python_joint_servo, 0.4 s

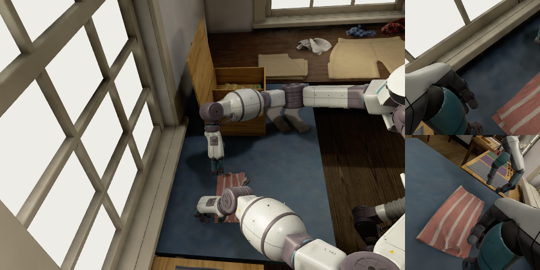R joints 101 32 -57 79 96 -83 -53, 816 -89 59, -1 0 -100, -5 100 0, 26, tips 21 35 153, 30 81 155, 5 81 154. L joints 143 51 -120 105 71 -42 55, 809 190 79, -2 -10 -99, -97 22 0, 27, tips 21 -35 153, 30 -82 154, 6 -82 154. Torso joints 312. Base. Camera 633 882 1156, 18 -72 -67, -98 -14 -11
right.servo_j([1.757, 0.564, -0.990, 1.380, 1.679, -1.443, -0.923])
right.gripper.move(0.026)
right.move_thumb(0.021, 0.035, 0.153)
right.move_index(0.030, 0.081, 0.155)
right.move_middle(0.005, 0.081, 0.154)
left.servo_j([2.499, 0.886, -2.087, 1.839, 1.235, -0.736, 0.952])
left.gripper.move(0.027)
left.move_thumb(0.021, -0.035, 0.153)
left.move_index(0.030, -0.082, 0.154)
left.move_middle(0.006, -0.082, 0.154)
torso.move(0.312)
base.move(0.000, 0.000, 0.000)

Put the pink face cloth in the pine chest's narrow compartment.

right.servo_j([1.771, 0.550, -0.987, 1.430, 1.670, -1.446, -0.853])
right.move_middle(0.005, 0.082, 0.154)
left.servo_j([2.532, 0.998, -2.062, 1.852, 1.454, -0.712, 0.637])
left.move_thumb(0.021, -0.035, 0.154)
left.move_index(0.030, -0.082, 0.155)
torso.move(0.313)
